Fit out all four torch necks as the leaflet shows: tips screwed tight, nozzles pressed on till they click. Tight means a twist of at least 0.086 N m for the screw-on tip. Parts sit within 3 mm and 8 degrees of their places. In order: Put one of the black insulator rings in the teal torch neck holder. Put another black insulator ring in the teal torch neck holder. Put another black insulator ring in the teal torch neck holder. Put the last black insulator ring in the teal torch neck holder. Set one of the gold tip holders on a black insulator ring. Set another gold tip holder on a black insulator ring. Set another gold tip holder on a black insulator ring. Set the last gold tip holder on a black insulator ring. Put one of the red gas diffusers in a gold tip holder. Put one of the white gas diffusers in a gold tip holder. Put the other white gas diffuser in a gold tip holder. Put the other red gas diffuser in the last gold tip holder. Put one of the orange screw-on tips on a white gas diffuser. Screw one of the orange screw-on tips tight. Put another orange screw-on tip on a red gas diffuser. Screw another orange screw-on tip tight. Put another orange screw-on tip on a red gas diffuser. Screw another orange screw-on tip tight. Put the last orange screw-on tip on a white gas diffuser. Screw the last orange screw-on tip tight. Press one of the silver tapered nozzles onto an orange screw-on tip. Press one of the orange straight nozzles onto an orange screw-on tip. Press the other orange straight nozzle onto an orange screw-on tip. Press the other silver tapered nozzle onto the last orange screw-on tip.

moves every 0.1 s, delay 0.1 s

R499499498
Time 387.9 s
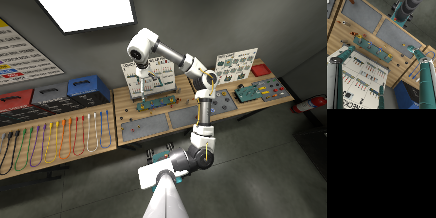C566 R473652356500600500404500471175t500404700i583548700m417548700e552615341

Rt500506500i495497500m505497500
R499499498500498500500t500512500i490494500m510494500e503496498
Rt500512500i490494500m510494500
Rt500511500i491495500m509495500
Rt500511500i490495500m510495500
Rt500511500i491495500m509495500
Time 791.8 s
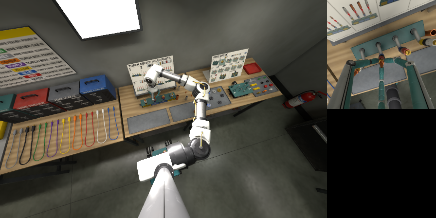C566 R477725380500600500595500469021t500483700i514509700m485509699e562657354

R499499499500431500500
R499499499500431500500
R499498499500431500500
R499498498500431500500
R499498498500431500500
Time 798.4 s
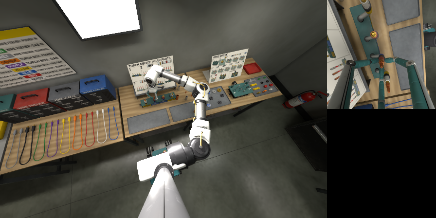C566 R477725380500600500475500403021t500483700i515509699m486508699e562659354

R499499498500441500500
R500498499500444500500
R500498499500449500500
R500499499500460500500t500505500i496498500m504498500
R499499499501475500500
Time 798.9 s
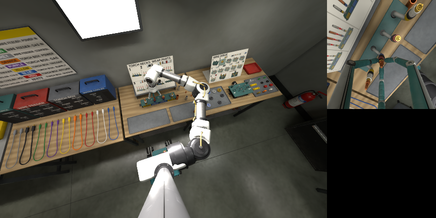C566 R477725380500600499542500409019t500485700i514508699m487508699e562659354

R499499499501487500500t500505500i496498500m504498500
Rt500505500i496498500m504498500
Rt500501500i496498500m504497500
Rt500502499i498499499m502499499
Rt500506497i494496497m507496497
Rt500511496i489493495m512493495
R499499498500503500500t500512496i486492494m514492494
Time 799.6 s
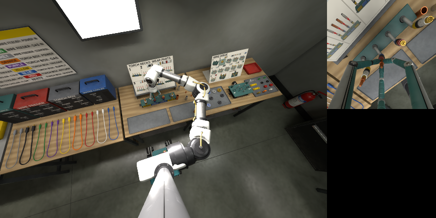C566 R477725380500600500552500414009t500490699i510506699m490506700e562659354

R499498498500514500500
R499498498500528500500m514492494
R500498498500543500500
R500499498500554500500e501499500
R500499498500559500500
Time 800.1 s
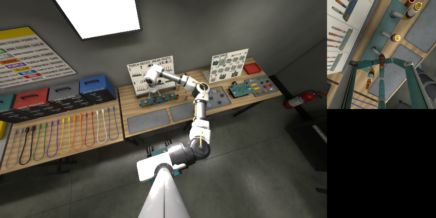C566 R477725380499600500512500401009t500490699i510505699m491506699e562659353

R499498498500560500500m512491494
R499498498500556500500
R499498498500548500500
R499498498500533500500
R499498498500519500500i485495495m511490495
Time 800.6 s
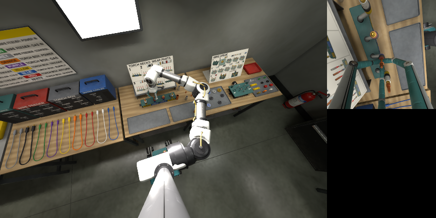C566 R477725380500600501439500421009t500490699i511504699m492506699e562659353

hold
hold
hold
hold
R499498498500507500500t500517493i477492490m518484490
R499498498500515500500t500523490i470488486m525481486
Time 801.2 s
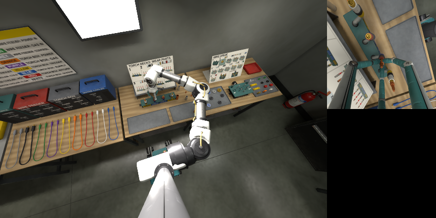C566 R477725380500600500436500424009t500490699i510504699m492506699e562659353

R499498498500523500500m525480486
R499498498500527500500i470488486
R499498498500529500500
R499498498500530500500
R499498498500530500500
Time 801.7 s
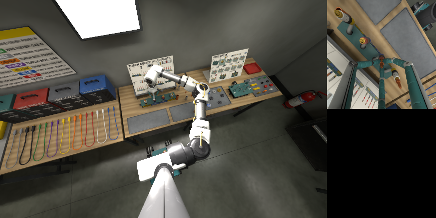C566 R477725379500600500414500449008t500491699i510504699m492506699e561660353

R499498498500531500500
R499498498500531500500i469489486m524478486
R499498498500530500500
R499498497500528500500i467492485m521476486
R499498497500524500500
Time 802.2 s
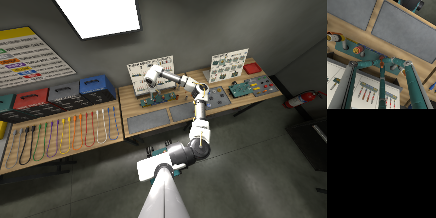C566 R477725380500600500401500490008t500491699i511503699m493508699e561661353

R498498497500518500500
R498498498500511500500i466493485m521474486
R498498498500506500500
hold
Rt501522491i465494485m520473486
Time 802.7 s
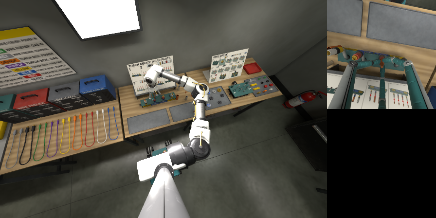C566 R477725380500600500401500510008t500491699i511503699m494508699e561661353

hold
Rt501522491i464496485m519472486
hold
Rt500511496i483496494m511488494
Rt500501500i501499500m501501500
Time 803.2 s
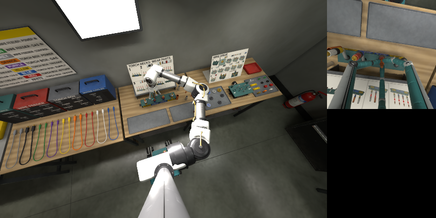C566 R477725380500600500401500511009t500490699i511503699m493507699e561661353

Rt500499500i501500500m500501500
Rt500499500i501501500m499501500
Rt500499500i501501500m498501500
R499499498t500499500i502502500m498501500
Rt500494499i504504500m494502500
Rt500493499i503504500m494501500
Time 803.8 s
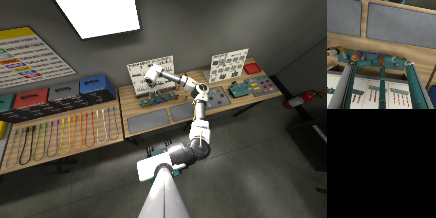C566 R477725380500600500401500511018t500485699i515506699m489510699e561661354

Rt500495500i502504500m495500500
Rt500499501m497499500
Ri500501500
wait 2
R500492498t500498500i502502500m498501500
R500483499500499500500
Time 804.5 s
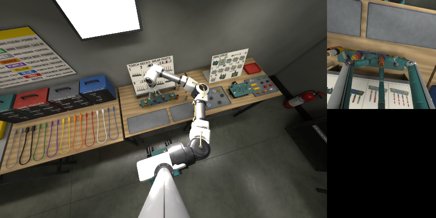C566 R477725380500600500401500511027t500480700i517510699m483510699e561661354

R501469500500494500500m498501500
R505460501500488500500
R516456506500480500500
R529461512500474500500
R543474519500466500500
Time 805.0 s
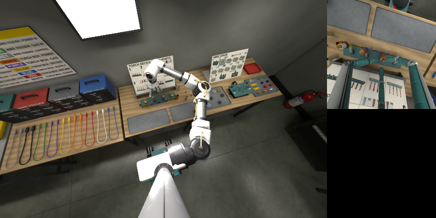C566 R482710382500600500400500492031t500478700i519511699m481511699e565654353

R552490523500460500500
R557504526500454500500
R558514526500451500500
R557520526501447499500
R556525525501445499500
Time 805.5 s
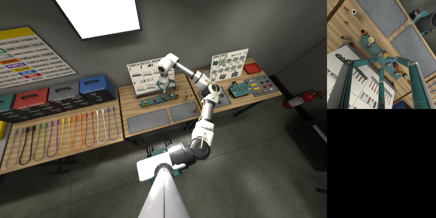C566 R504711392499600500426499433031t500478700i519511699m481511699e580654348

R554528524501443499500e531507485
R553530524500443500500e530507484
R553531524500443500500
R552533523501443500500
R552534523501444500500
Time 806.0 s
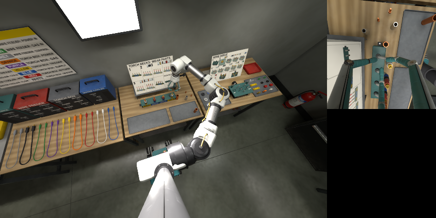C566 R527724403500600499498499400031t500478700i519511699m481511699e591658342

R551535523501445500500
R550536522501448500500
R549537522501451500500
R547537521501456500500
R545536520501461500500
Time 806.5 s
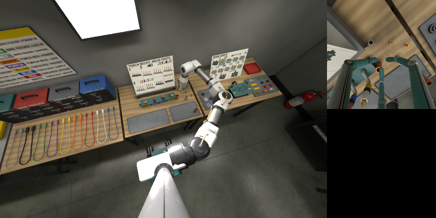C566 R548740413500600499566500425031t500478700i519511699m481511699e596663338

R539532517501469500500
R532527513501476500500
R522520509501484499500
R514514505501490499500
R507508502
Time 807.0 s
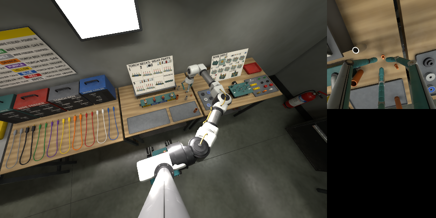C566 R561752418500600499587500451031t500478700i519511699m481511699e596666337

hold
hold
hold
hold
R499498499
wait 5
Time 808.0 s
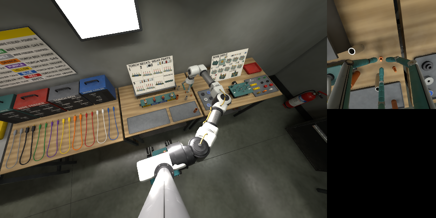C566 R562753419500600500588500453031t500478700i519511699m481511699e596667337

hold
R498498498
hold
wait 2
R499501498500512500500
R499504498500524500500
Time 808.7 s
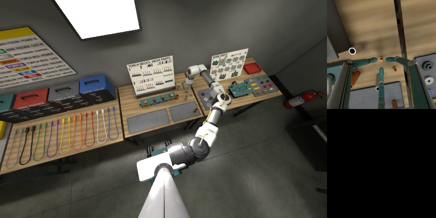C566 R561753419500600500587500450031t500478700i519511699m481511699e596667337

R498510498500533500500
R498516498500533500500
R498521499500523500500
R499522499
R499519499
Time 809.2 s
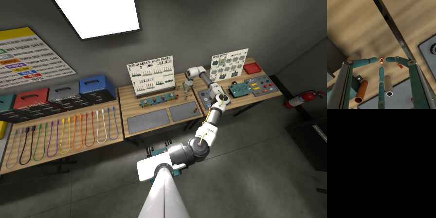C566 R561761419500600499562500421031t500478700i519511699m481511699e595670337

R500514498501501500500t500503500i498499500m502499500
R499508498t500505500i496497500m504498500
Rt500505500
Rt500505500i496497500m504498500
R500499499t500505500i496498500m504498500
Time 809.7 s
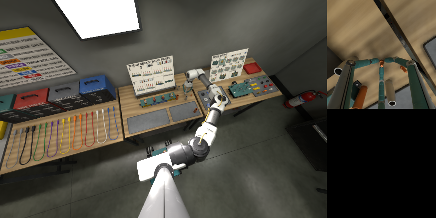C566 R561764419500600500561500421018t500486700i514508699m486508699e594672337

Rt500505500i496498500m504498500
Rt500505500i496498500m504498500
Rt500506500i496498500m504498500
Rt500500499i500499500m504497500
R499494499t500504498i495497498m504497498
R499488499t500508497i490494496m508494496
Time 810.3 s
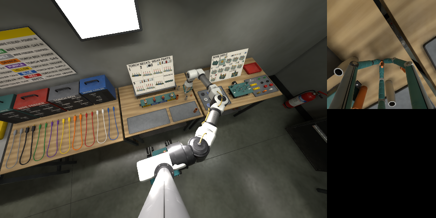C566 R561764419500600500562500421011t500489699i511506700m490506700e595672337

R497476497500495500500t500509497i489494496m508495496
R493463494500486500500
R485452489500472500500m509495497
R476446484500458500500
R469447479500447500500i490493496e505479500
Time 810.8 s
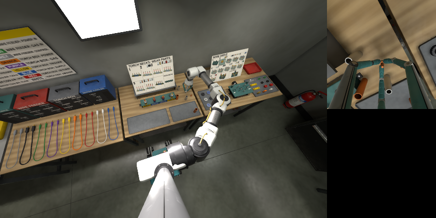C566 R557750416500600501580501440009t500491699i510507700m490506699e597666336

R466451477500440500500
R465457476499437500500t500508497i489492495m510494495
R465462476499437499500t500509497i487492495m512493495
R465465477499437500500t500511497i486491494m513492495
R465468477500437500500
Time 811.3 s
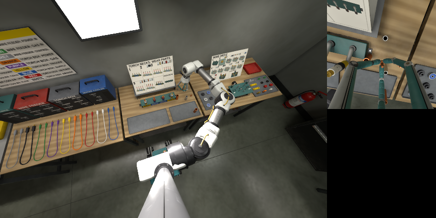C566 R544734408500600500599500515009t500491699i510506699m491506699e598660337

R464470477499436500500
R464472476500436500500
R462474476499436500500
R461477475500437500500e489490508
R458478474500437500500
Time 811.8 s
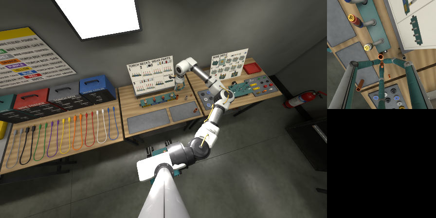C566 R530722399500600500547500588009t500491699i510506699m491506699e595656340

R455480473500437500500
R452484472499438500500
R448489472499440500500
R449496475499446500500
R454503480500456500500
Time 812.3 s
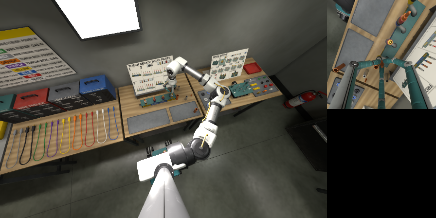C566 R508716387500600500453500588009t500491700i510506699m491506699e585653345

R465508487500469500500
R477511495500480500500
R488509499500489500500
hold
hold
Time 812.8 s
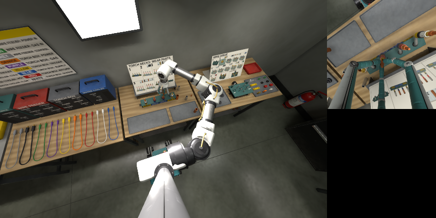C566 R499719385500600500429501570009t500491700i510506699m491506699e579655348

hold
hold
R499499499
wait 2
R499502499
R499505499500499501500
R500508499
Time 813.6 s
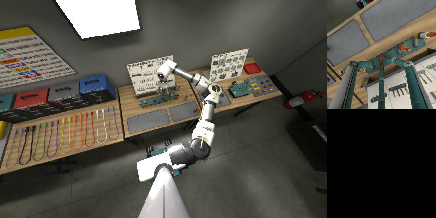C566 R499720385500600500428500570009t500491700i510506699m491506699e579656348

R500507499
R500506499500500500500
R499505499
Rt500510496i485492494
hold
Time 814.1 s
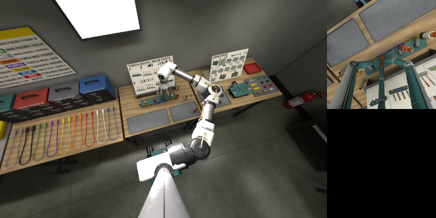C566 R499723385499600499428500569009t500491700i510506699m491506699e579657348

R499500499
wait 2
R499500499500516500500
R499500498500532500500
R499500498500550500500
R498500498500561500500
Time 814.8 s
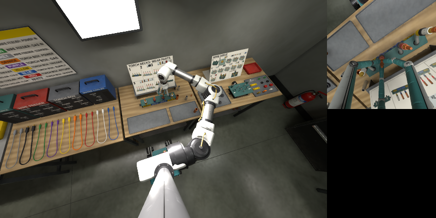C566 R499724385499600500444500583009t500491699i510506699m491506699e579657348

R498500498500567500500e502500499
R498500498500569500500
R498500498500569500500
R498500498500570500500
R498500498500569500500
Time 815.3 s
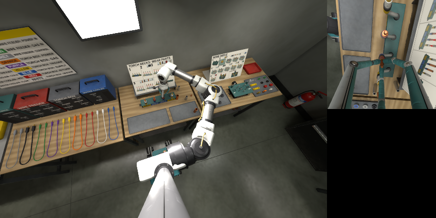C566 R498724385499600500544500590008t500491699i510506699m491506699e579658348

R498500499500569500500
R498500499500569500500
R498500499500570500500
R498500499500570500500
R498500499500570500500e500500500
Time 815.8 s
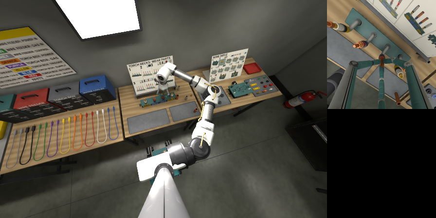C566 R498724385500600501599500511008t500491699i510506699m491506699e578659348

R498500500500569500500
R498500500500569500500
R499500500500569500500
R499500500500570500500
R499500500500570500500
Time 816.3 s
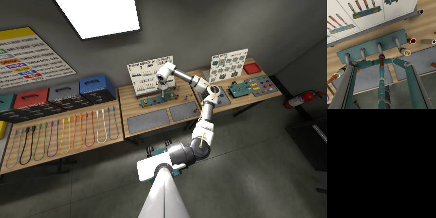C566 R498724386500600501563500422008t500491699i510506699m491506699e578659349

R499500500500569500500
R499500499500569500500
R499500499500569500500
R500500499500570500500t500509497m512491494
R500500499500570500500e500502500
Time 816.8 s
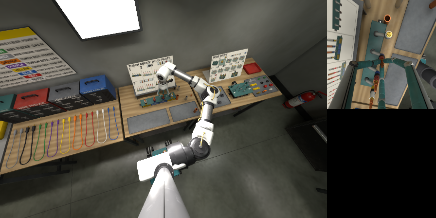C566 R498724386500600500469500405008t500491699i511506699m491506699e577661349

R500500499500569500500
R500499499500569500500
R500499499500569500500
R500500499500569500500
R500500498500563500500
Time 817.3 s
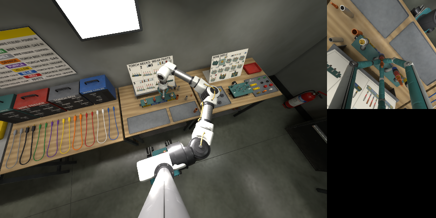C566 R498724386500600499403500475008t500491699i511505699m492506699e578662349

R499500498500554500500t500507498i488495496m508493497
R499499498500537500500t500503499i496498499m503498499
R499499499500521500500t500499500i501500500m500501500
Ri501501500m499501500
Rt500499500i501502500m498501500
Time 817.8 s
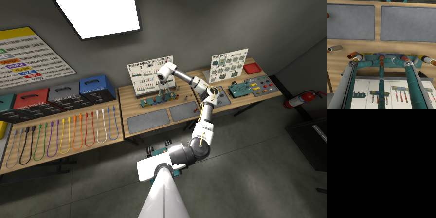C566 R498724386500600499404500527012t500489700i513506700m490507699e578663348

Rt500498500i501502500m498501500
R499499498t500496500i503502500m497502500
Ri502501500m499501500
Rt500497500m498500500
hold
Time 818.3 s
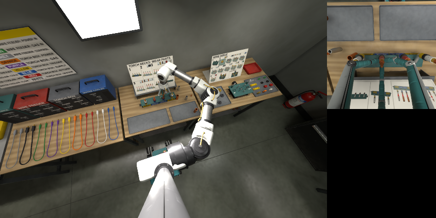C566 R498724386500600499404500527020t500484700i515508700m487508699e578663348

R500499499500498500500
R500499499500485500500m499500501
R500499499500468500500e501496500
R499499498500451500500
R499498498500440501500
R499499498500434501500
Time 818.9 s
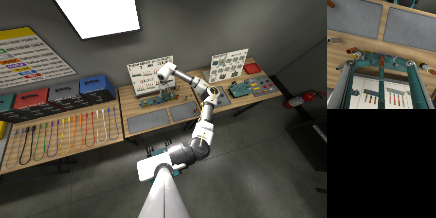C566 R499724386500600499401500489021t500483700i515508700m486508700e578662348

R499499499501431501500
R499499499501430500500
R499498499501430500500
R499499498501430500500
R499499498501430500500
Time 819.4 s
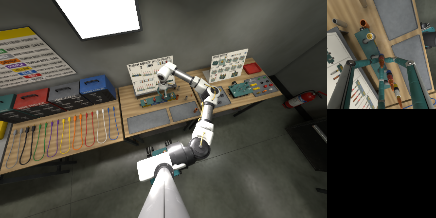C566 R498724386500600499464499407021t500483700i515508700m486508700e578661348

R499499498501430500500
R499499498500431500500
R498499499500431500500e501495500
R498499499500431500500
R499498499501430500500
